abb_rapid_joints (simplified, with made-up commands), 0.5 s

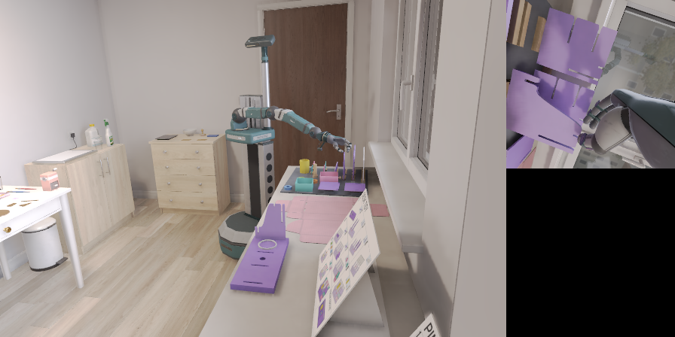R joints -93 78 35 -10 -69, 31 902 182, 52 76 -39, -79 60 14, 19, tips 15 30 124, 21 64 125, 4 64 125. Torso joints 649. Base. Camera 1734 2032 669, -63 -72 -28, -74 67 -5
MoveAbsJ [-93.5,77.9,35.3,-10.0,-69.5], v10, fine, tool0;
g_MoveTo 19.0;
Set_thumb [14.9,29.8,123.8];
Set_index [21.2,63.5,125.1];
Set_middle [4.3,64.0,124.8];
Set_torso [648.6];
Set_base [0.0,0.0,0.0];

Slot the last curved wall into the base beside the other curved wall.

MoveAbsJ [-93.5,81.2,32.8,-11.0,-69.6], v50, fine, tool0;
g_MoveTo 16.9;
Set_thumb [14.9,31.8,123.8];
Set_index [21.2,61.5,125.1];
Set_middle [4.3,62.0,124.8];
